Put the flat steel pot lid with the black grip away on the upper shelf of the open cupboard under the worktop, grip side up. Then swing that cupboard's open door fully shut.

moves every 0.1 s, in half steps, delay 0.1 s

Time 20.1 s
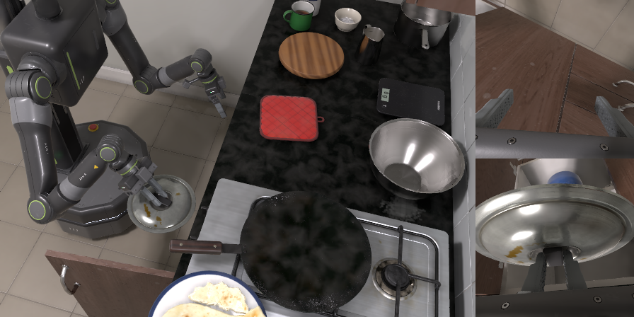C554 R453798426561572467547500588022e366803425 L497827549539591484496519598110e421819578

R497538502e502544503 L498540501e503540501
R498536501e503542501 L498538501e503540501
R498536501e504542503 L500536500e503540501
R499538503e502544503 L501540502e503540501
R499538503e504544503 L499540503e503540501
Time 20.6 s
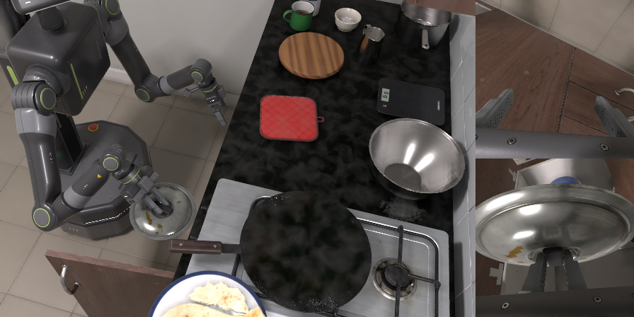C554 R453809427561572467547500588022e366814425 L498838549539591484496519598110e421831578

R498538501e504544503 L498540501e501542502
R498536501e503542501 L498538501e503540501
R498538501e501542502 L498540501e503540501
R498536501e503542501 L499538503e503540501
R498538501e504544503 L499538503e503540501
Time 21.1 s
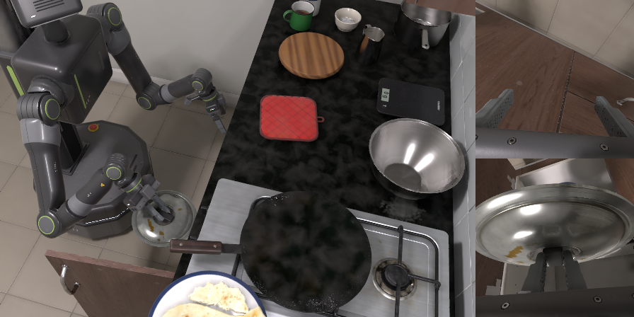C554 R453820427561572467547500588022e366826425 L498849549539591484496519598110e421842578

R499538503e502544503 L498538501e503540501
R499538503e502544503 L498540501e500540500
R498536501e502542503 L498540501e500540500
R498536501e503540501 L500538500e503538501
R498536501e503542501 L500538500e503540501
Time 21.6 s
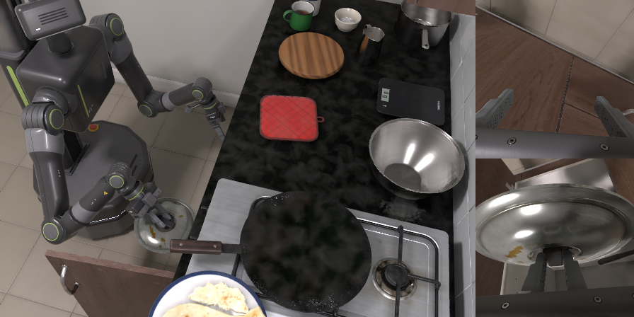C554 R453831427561572467547500588022e366837425 L497861549539591484496519598110e421853578

R498538501e502544503 L499540503e503540501
R498536501e502542503 L499538503e501540502
R498536501e504540503 L498536501e503538501
R498532501e504540500 L498534501e504538500
R498526501e509534495 L500528500e509538500
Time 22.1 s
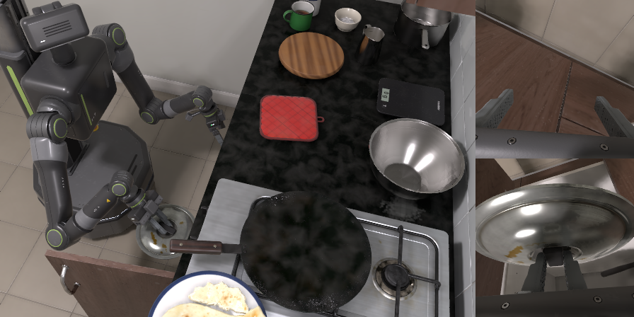C554 R453842427561572467547500588022e366848425 L497871549539591484496519598110e421864578

R499516503e507526496 L500518500e507528501
R499508503e505514502 L498510501e503512501
L499502503
hold
hold
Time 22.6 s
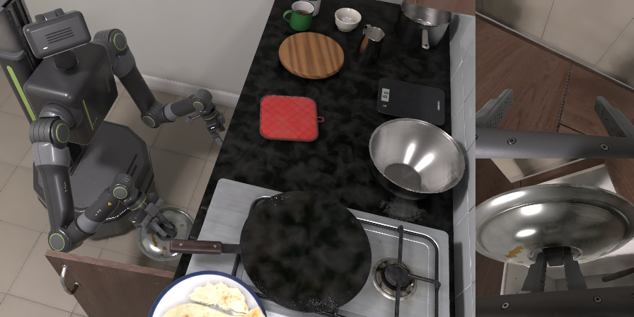C554 R453846427561572467547500588022e367853424 L498875549539591484496519598110e422870578

hold
R518498492
R540500482
R566502470
R584500462
R594500459
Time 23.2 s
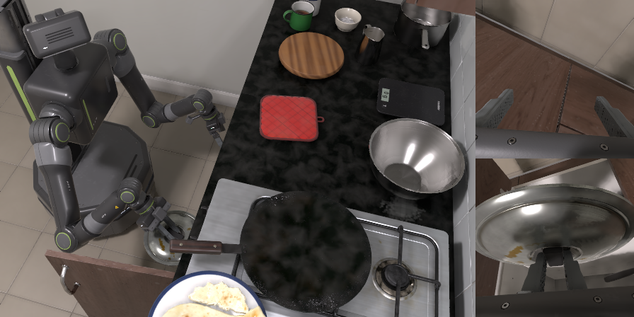C554 R461847422561572467547500588022e374854426 L498875549539591484496519598110e422870578

R597502457
R599502456
R600502457
R600502457
R597504457
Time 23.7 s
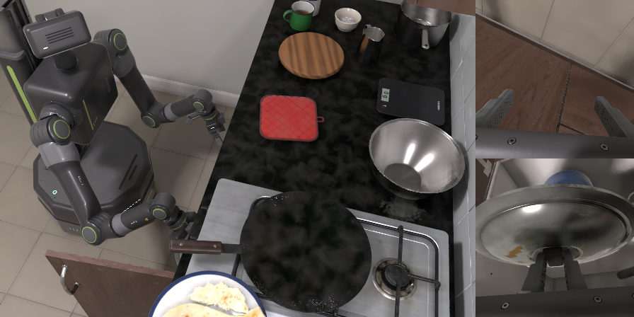C554 R489848410561572468547500588022e395850432 L498875549539591484496519598110e422870578

R596506459
R590508461
R582510465
R572514469
R557518475
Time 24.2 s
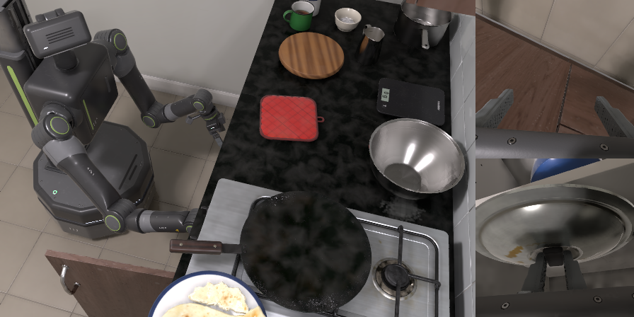C554 R514852399561572468547500588022e415836438 L498875549539591484496519598110e422870578

R546522479
R532522484
R520522491
R509520495
R503516498499500498512
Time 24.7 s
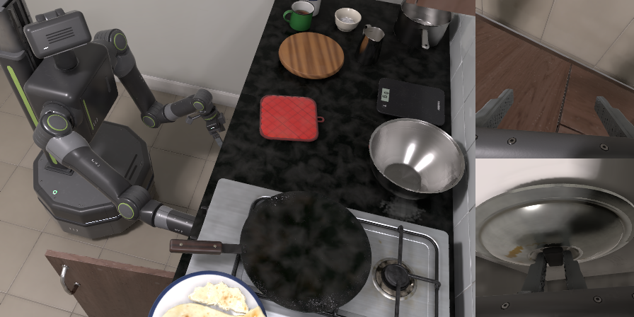C554 R526859393561572467547500588022e426823442 L498875549539591484496519598110e422870578

R500508500
hold
hold
hold
hold
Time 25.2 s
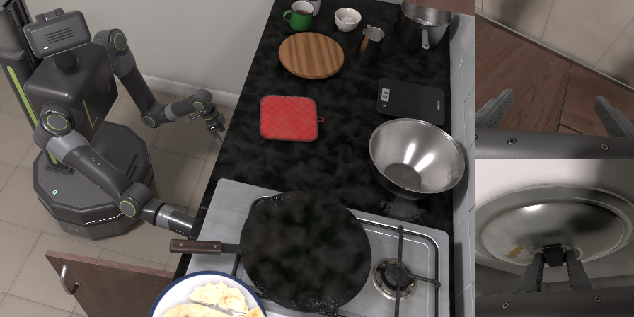C554 R527862392562572467547500588034e427822442 L498875549539591484496519598110e422870578

hold
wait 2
R491478505
R484462509
R469458515
R456460520
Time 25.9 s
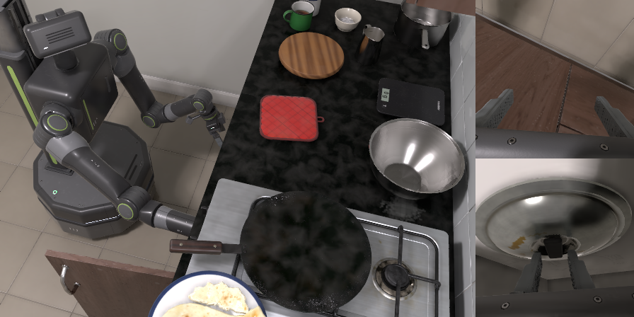C554 R525856394562571467547500588034e425824441 L498875549539591484496519598110e422870578

R441466517500496500500
R426472512501490497466
R410480507501484497500
R399488504501482497500
R393496501501480497500
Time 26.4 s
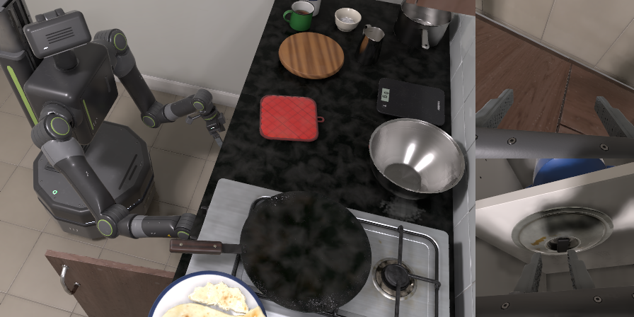C554 R505849397565570472540499592034e408839433 L498875549539591484496519598110e422870578

R392502499502478499500
R391504497500478500500
R391506497500478500500
R395506497499480503500
R402506498500482504500
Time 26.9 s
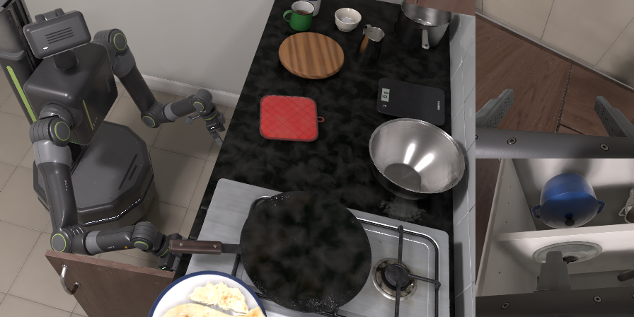C554 R476850397570570485521499598000e374841416 L497875549539591484496519598110e422870578

R426504498500486504500
R449502499499490503500
R475502500
R490500499
hold
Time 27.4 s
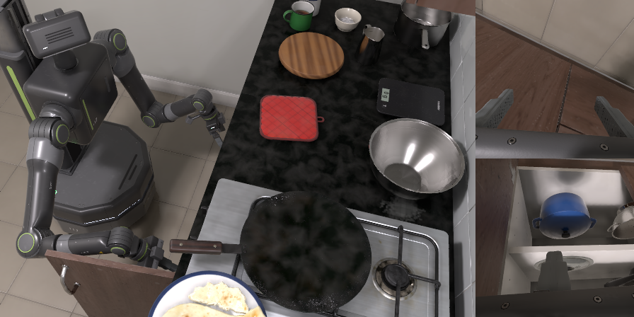C554 R461852396569572491512501599000e353832409 L497875549539591484496519598110e422870578

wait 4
R500498500
hold
hold
R498496501
hold
R498496501 L498496501
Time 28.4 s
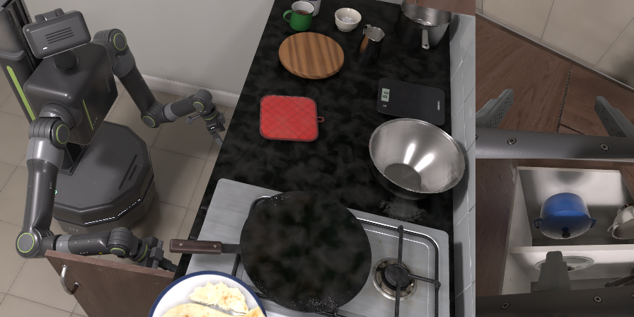C554 R461852396569572491512500599000e353831408 L498875549539591484496519598110e422870578

R498490501e504496503 L498490501e502492499
R498480501e504486503 L500482500e500482500
R498470501e504478503 L500474500e500472500
R499464503e504470503 L498466501e500466500
R499458503e505464502 L498458501e503460501
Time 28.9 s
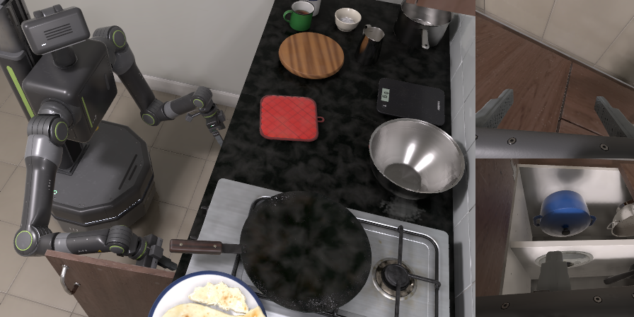C554 R461847396569572491512500599000e353827408 L497871549539591484496519598110e423867578

R498450501e504458500 L501450502e506456499
R498448501e504456500 L501450502e507456501
R498450501e504460500 L498452501e504456500
R500456500e505462502 L498456501e502458499
R500456500e505464502 L498458501e500458500
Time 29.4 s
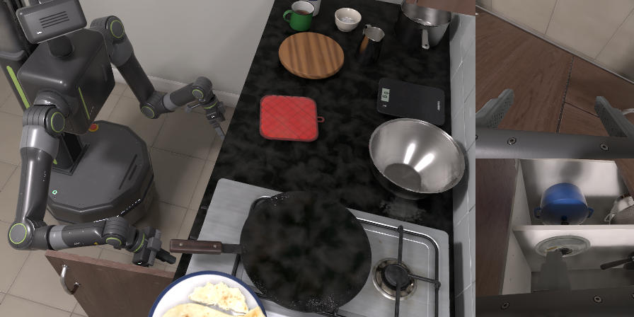C554 R461834396569572491512500599000e353815408 L497858549539591484496519598110e423855578

R499456503e505464502 L499460503e500460500
R499458503e504464503 L499462503e500460500
R498458501e504464503 L498458501e502458499
R498460501e504464503 L498458501e502458499
R498456501e503462501 L500458500e502458499
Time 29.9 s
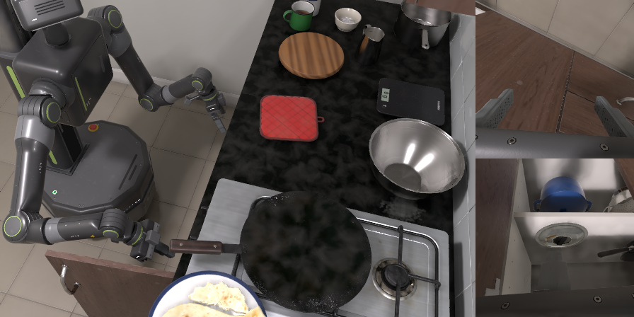C554 R461823396569572491512500599000e353804408 L497846549539591484496519598110e423844578

R498456501e504464503 L501460502e500458500
R499456503e504462503 L499458503e502458499
R499458503e504464503 L499458503e500458500
R498456501e504462503 L498458501e500458500
R498456501e503462501 L498456501e502458499
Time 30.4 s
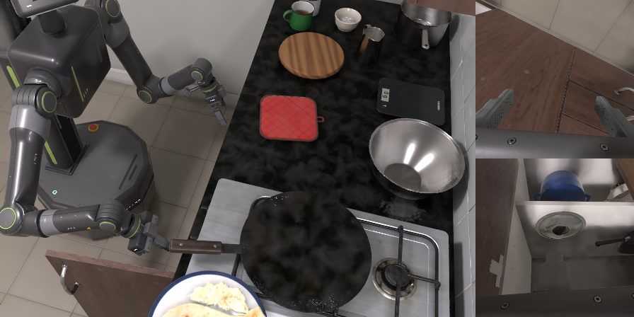C554 R461812396569572491512500599000e353793408 L498835549539591484496519598110e423833578

R498458501e504464503 L498458501e502460499
R499458503e504464503 L499460503e502460499
R499458503e504464503 L499460503e500460500
R499456503e505462502 L498458501e502458499
R498456501e505462502 L498456501e502458499
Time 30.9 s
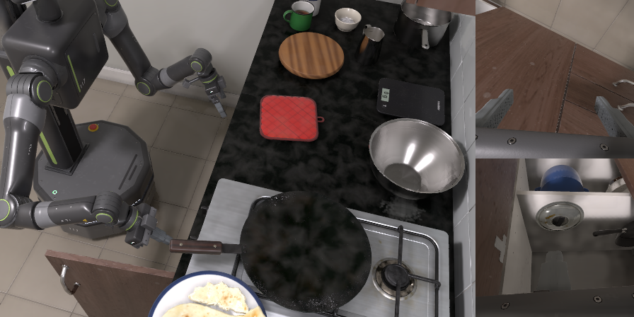C554 R461800396569572491512500599000e353782408 L497824549539591484496519598110e423821578

R498456501e504462503 L500458500e502458499
R497458502e504462503 L501458502e502458499
R497458504e504464503 L499458503e500458500
R499458503e506464503 L499460503e500458500
R499464503e505468504 L498466501e496460500
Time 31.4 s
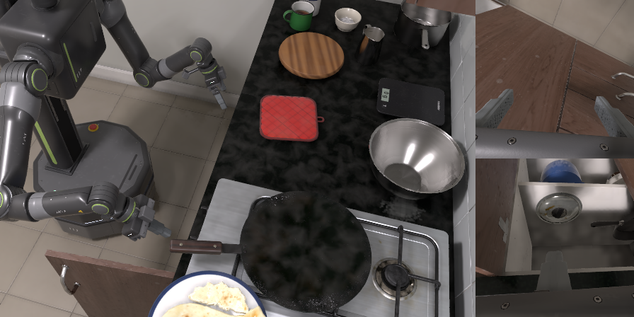C554 R461789396569572491512500599000e353770408 L498812549539591484496519598110e423810578

R498472501e505476504 L498474501e496466500
R498482501e505486504 L498482501e498480501
R499490503
hold
hold
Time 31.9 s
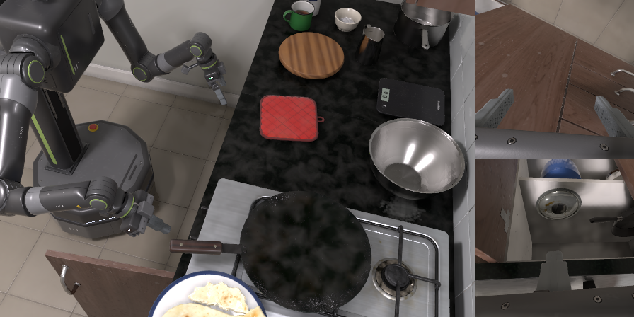C554 R461784396569572491512500599000e353764408 L498808549539591484496519598110e422803578

hold
R490494483499498503500
R485492460498494508500
R476488438495490512500
R468486419494486515500
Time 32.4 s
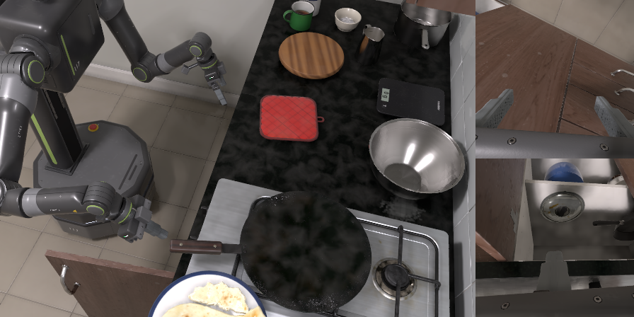C554 R459784390566574493509502600000e352761407 L497808549539591484496519598110e422803578

R462486409494484515500
R460488408494482515500 L499498503
R457496412495482512500
R458504421496482509500
R457522437498478508500
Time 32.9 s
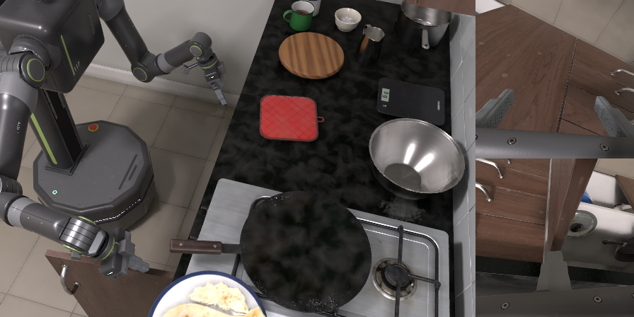C554 R449782365557582500492506600000e355751404 L498808549539591484496519598110e422803578

R458540455500476509500
R462556478505472509500
R468562500508472507500
R479554519509476504500
R487536530507482505500
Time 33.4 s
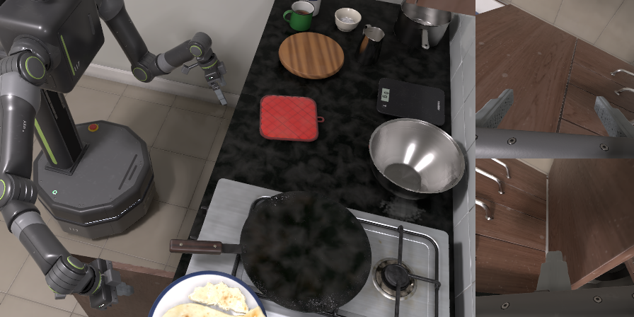C554 R439796357550585517468500595000e364752404 L498808549539591484496519598110e422803578

R497518536505492504500
R504504539502498503500
R506500540
R511500540501502502500
R514502545
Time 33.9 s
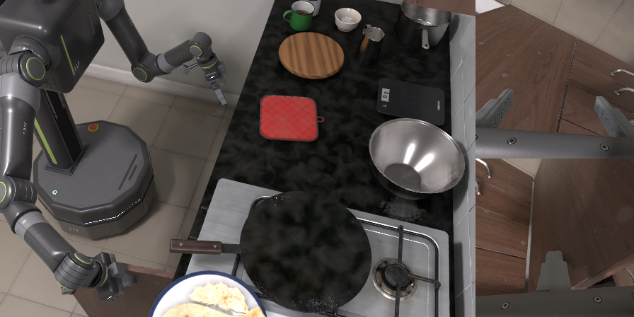C554 R439800366546586522463496593000e363756405 L498808549539591484496519598110e422803578

R518504552500504500500
R521504553499506498500
R522504552499508498500 L498498501
R526504550500510496500
R529504548499510494500
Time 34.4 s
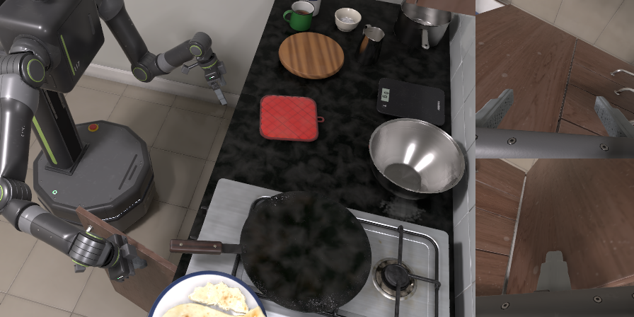C554 R445801379548586519468496595000e357761407 L497808549539591484496519598110e422803578

R533502546499512494500
R536502544501514493500 L499498503
R539504540501514490500
R541504536500514488500
R544502530499516487500
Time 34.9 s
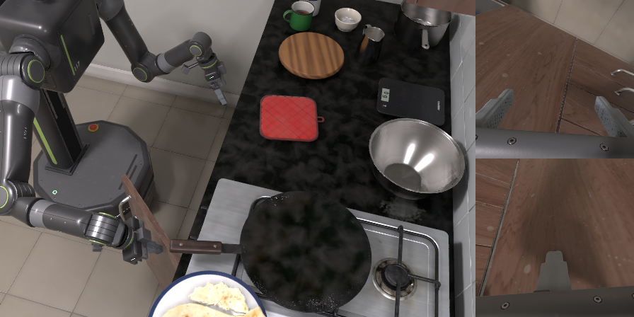C554 R455803391556582513480499598000e357767410 L498808549539591484496519598110e422803578

R547502526499518487500
R546502525501518486500
R545502518500516484500
R542502513500514484500
R539500512500514484500
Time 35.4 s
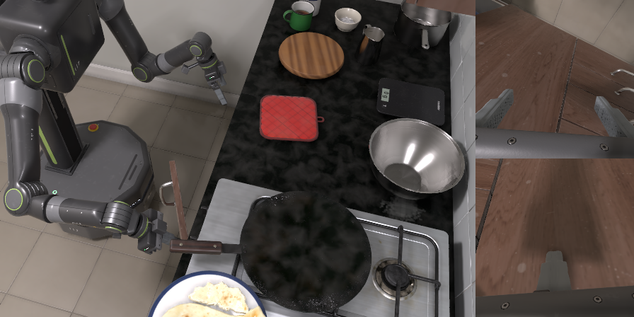C554 R468804396568573503496500600000e362776416 L498808549539591484496519598110e422803578

R536500507499514482500
R535500505497514483500
R531500503498514485500
R529498502499512487500
R523498501499510487500
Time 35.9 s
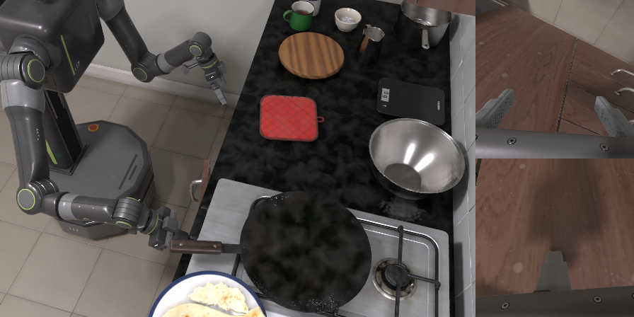C554 R478805397578563493509500600000e366783422 L498808549539591484496519598110e422803578

R520498503499508487500
R517498502499508489500
R516498500500506491500
R512498500498506492500
R507498501499504494500
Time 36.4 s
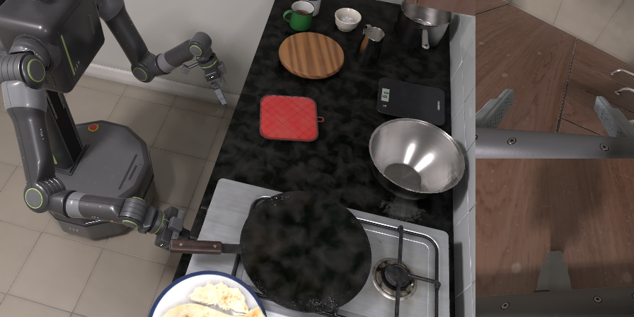C554 R484805397583554487516499599000e369787426 L498808549539591484496519598110e422803578

R507498501500504496500
R507498501500504496500
R505498502
hold
hold
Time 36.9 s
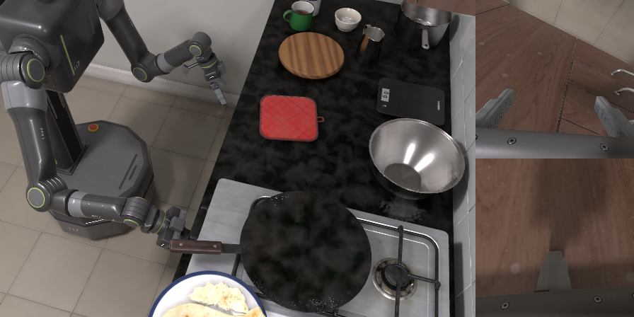C554 R485805397584551484519499598000e370789427 L497807549539591484496519598110e422803578

R487498505
R467498511500500500522
R445498517 L498498501
R430496519499500498540
R420496522499498498540
R421496524500498500540
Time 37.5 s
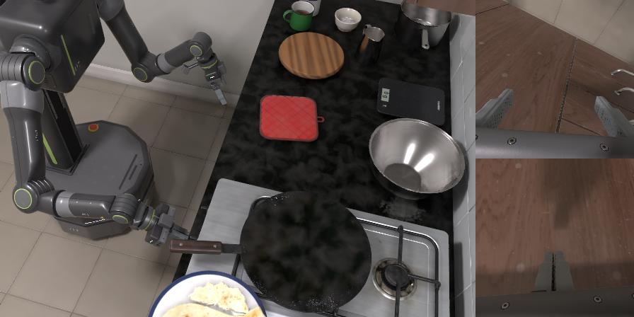C554 R475805400584551484519499598009e358788426 L498808549539591484496519598110e422803578

R437498519500500500540
R459498512500500500532
R479498507
hold
hold
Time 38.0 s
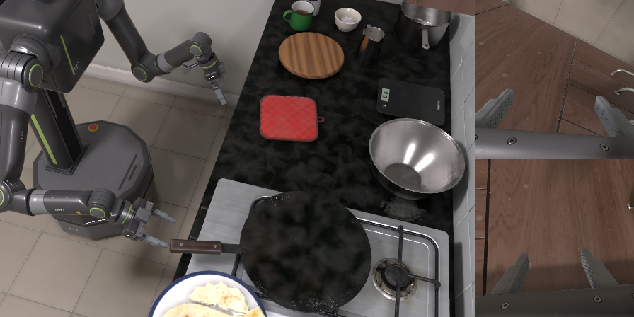C554 R460805404585551484519499598070e342784423 L497808549539591484496519598110e422803578

hold
hold
hold
hold
hold
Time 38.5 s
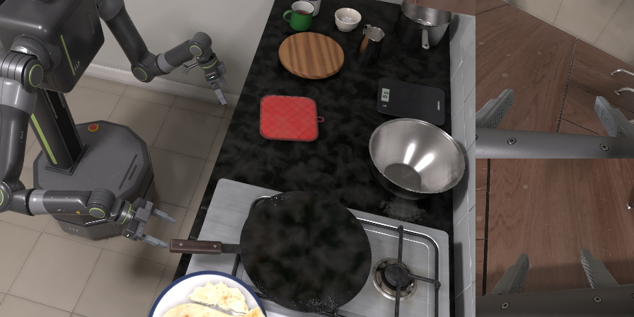C554 R460805404585551484519499598070e342784423 L498808549539591484496519598110e422803578

hold
hold
hold
hold
hold
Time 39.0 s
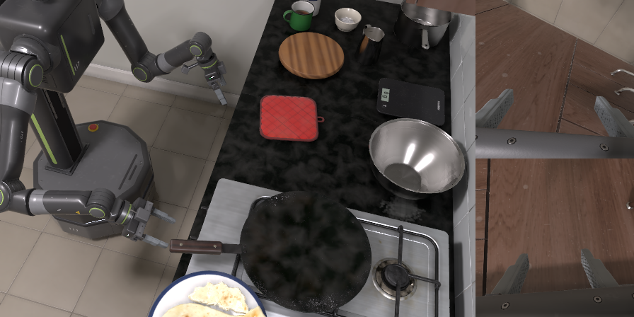C554 R460805404585551484519499598070e342784423 L498808549539591484496519598110e422803578

done
